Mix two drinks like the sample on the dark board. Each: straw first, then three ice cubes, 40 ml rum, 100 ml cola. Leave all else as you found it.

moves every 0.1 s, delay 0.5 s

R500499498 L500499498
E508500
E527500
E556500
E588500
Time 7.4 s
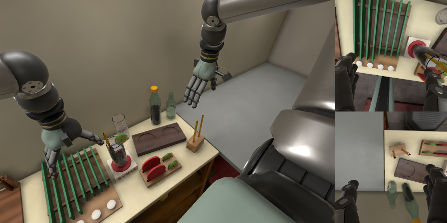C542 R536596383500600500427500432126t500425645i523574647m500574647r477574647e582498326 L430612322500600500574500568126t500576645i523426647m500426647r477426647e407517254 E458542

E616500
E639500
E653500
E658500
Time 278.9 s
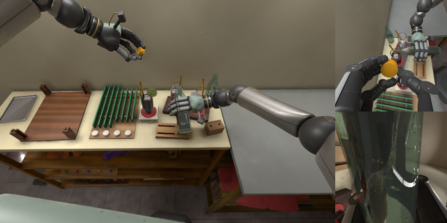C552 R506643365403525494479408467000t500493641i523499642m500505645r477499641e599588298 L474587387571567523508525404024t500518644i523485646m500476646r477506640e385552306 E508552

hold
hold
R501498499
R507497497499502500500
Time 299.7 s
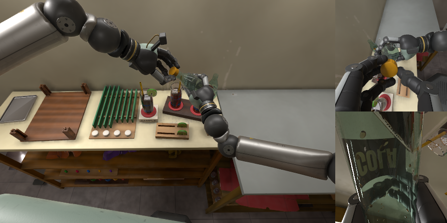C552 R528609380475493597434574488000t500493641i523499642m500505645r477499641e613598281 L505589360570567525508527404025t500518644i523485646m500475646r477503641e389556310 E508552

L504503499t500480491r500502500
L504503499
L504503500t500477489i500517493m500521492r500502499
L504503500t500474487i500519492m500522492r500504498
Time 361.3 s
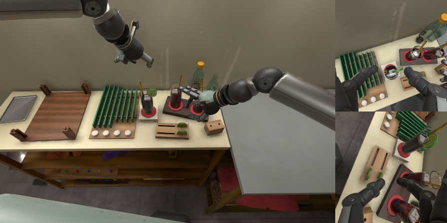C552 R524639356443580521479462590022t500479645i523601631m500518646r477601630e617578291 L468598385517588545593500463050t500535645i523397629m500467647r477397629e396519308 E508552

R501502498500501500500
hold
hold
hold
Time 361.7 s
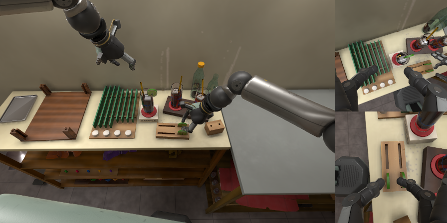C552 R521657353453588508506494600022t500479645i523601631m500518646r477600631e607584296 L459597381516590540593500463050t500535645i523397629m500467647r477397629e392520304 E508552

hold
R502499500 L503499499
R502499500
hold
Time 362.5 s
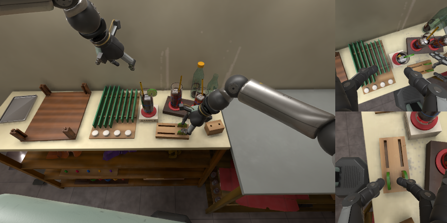C552 R521659353454588509508494600022t500479645i523601631m500518646r477601631e607585296 L459597381516591539593500463050t500535645i523397629m500467647r477397629e393519305 E508552

R500516493
R500520493
R501516497
R500510498
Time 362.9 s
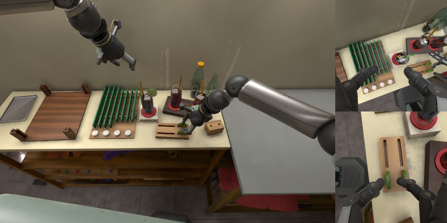C552 R521659353454588509508494600022t500479645i523601631m500518646r477601631e607585296 L459597381516591539593500463050t500535645i523397629m500467647r477397629e393519305 E508552

R500502499
hold
hold
Rt500501500i500502498r500502498
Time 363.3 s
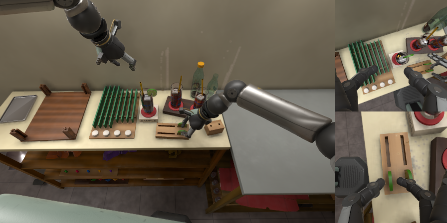C552 R521665351454588508508494600022t500479645i523601631m500518646r477601631e606588294 L459597381516591539593500463050t500535645i523397629m500467647r477397629e392519305 E508552

Rt500504500m500496500
hold
Rt500504500
Rt500504500m500496500
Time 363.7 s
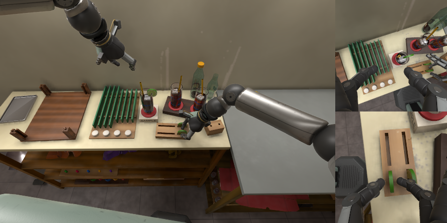C552 R521667351454588509507494600022t500479645i523601631m500518646r477601631e606589294 L459597381516591539593500463050t500535645i523397629m500467647r477397629e393519305 E508552

Rt500504500m500496500
Rt500504500m500496500
Rt500504500m500496500
Rt500504500m500496500
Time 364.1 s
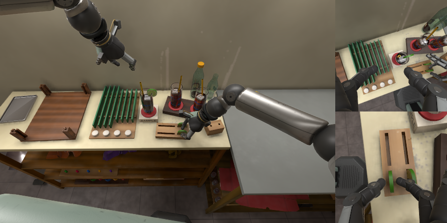C552 R521667351453588509508494600016t500482645i523600631m500516646r477600632e606589294 L459597381516591539593500463050t500535645i523397629m500467647r477397629e393519305 E508552

Rt500504500m500496500
Rt500499500m500500501
Rt500503499i500501499m500494498r500502498
Rt500506497i500498501m500488494r500499501
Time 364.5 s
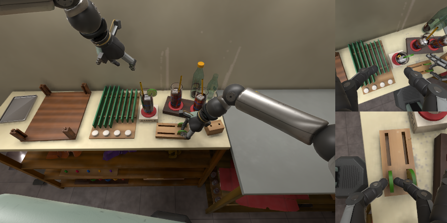C552 R521667351453588509508494600008t500486645i523600631m500512646r477600632e606589294 L459597381516591539593500463050t500535645i523397629m500467647r477397629e393519305 E508552

Rt500510496i500495504m500484492r500496504
R500498499i500493505m500486493r500494505
R500489499t500511496i500495504m500486494r500493505e501493503
R500477499i500497502r500493505e504487504
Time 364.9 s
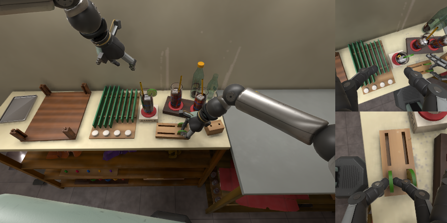C552 R521667351453588509508494600005t500488645i523600631m500510647r477600632e606589294 L459597381516591539593500463050t500535645i523397629m500467647r477397629e393519305 E508552

R501464500500501500500t500510496i500499500
R503455501500502500500i500499500m500485493r500495503
R506445506500504500500i500497502r500496503
R510440511500505500500i500494503r500496502
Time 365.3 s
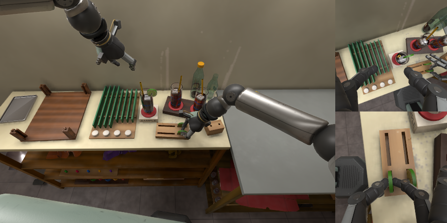C552 R521666351453588509508494600002t500488644i523592638m500508646r477595635e606588294 L459597381516591539593500463050t500535645i523397629m500467647r477397629e393519305 E508552

R516439518500506500500e504466509
R522445524500507500500i500496502r500499500e504463508 L501500499
R529453533500508500500i500496502r500497501e502461508
R534462539500509500500i500495502r500496502e499463508
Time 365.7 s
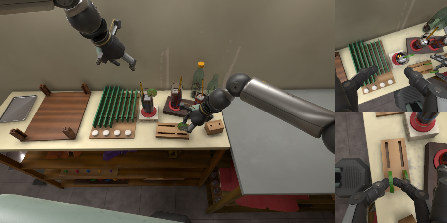C552 R522650352454588510510494599002t500489644i523589640m500509646r477588640e610580296 L459597381516591539593500463050t500535645i523397629m500467647r477397629e393519305 E508552

R538474544500510500500e496467506
R539487544500511500500r500495502e491479508
R533500538501511499500e489493508 L500499498
R525511528501510499500e490502507
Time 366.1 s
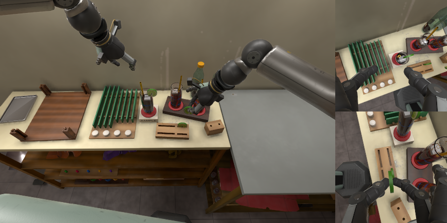C552 R529625362455588515520494598002t500489644i523583643m500509646r477585642e612564299 L459597381516591539593500463050t500535645i523397629m500467647r477397629e393520305 E508552

R514518515501506499500
R506517505501503500500
R502512499
hold
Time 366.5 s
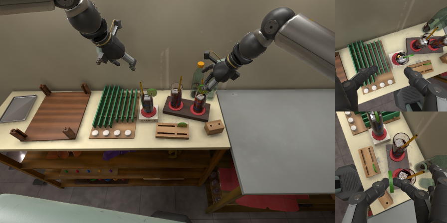C552 R545617381457588521535494594002t500489644i523578645m500509646r477580644e610556301 L459598381516590540593500463050t500535645i523397629m500467647r477397629e392520305 E508552

hold
hold
hold
hold
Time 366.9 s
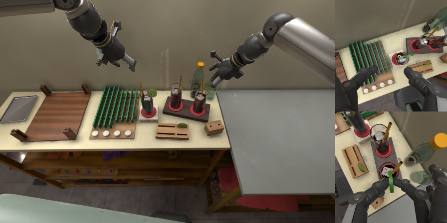C552 R550624387460588525542494591002t500489644i523578645m500509646r477578645e609559301 L459598381516591539593500463050t500535645i523397629m500467647r477397629e392520304 E508552

hold
hold
R500499498
R500499497
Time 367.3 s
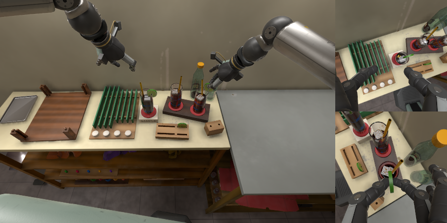C552 R550624387460588525542494591002t500489644i523578645m500509646r477578645e609559301 L459598381516590539593500463050t500535645i523397629m500467647r477397629e392520305 E508552

hold
hold
hold
hold
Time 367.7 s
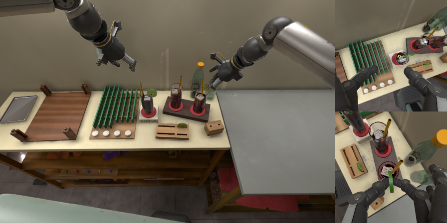C552 R550624387460588525542494591002t500489644i523578645m500509646r477578645e609559301 L459598381516591539593500463050t500535645i523397629m500467647r477397629e392520305 E508552

hold
hold
R501500497
R501502496501500500500
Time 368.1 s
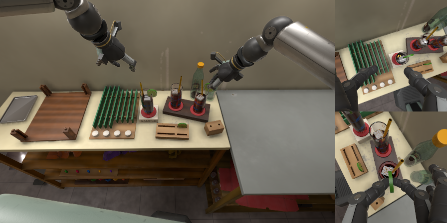C552 R550624387460588525542493591002t500489644i523578645m500509646r477578645e609559301 L459598381516591539593500463050t500535645i523397629m500467647r477397629e392520305 E508552

R501504496
R501504497
R501503498
R501503499
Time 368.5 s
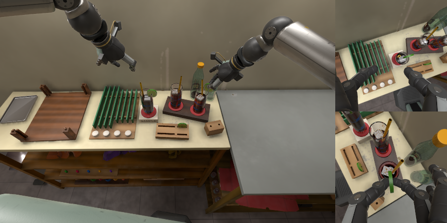C552 R550624387460588525542494591002t500489644i523578645m500509646r477578645e609559301 L459598381516591539593500463050t500535645i523397629m500467647r477397629e392520305 E508552

R500503499
R500503498
hold
hold
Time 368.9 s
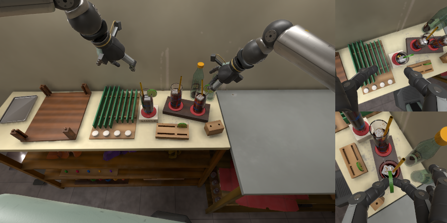C552 R550626386460588526542493591002t500489644i523578645m500509646r477578645e610560300 L459598381516591539593500463050t500535645i523397629m500467647r477397629e392520305 E508552

hold
R500503499
R500507499
R500510498
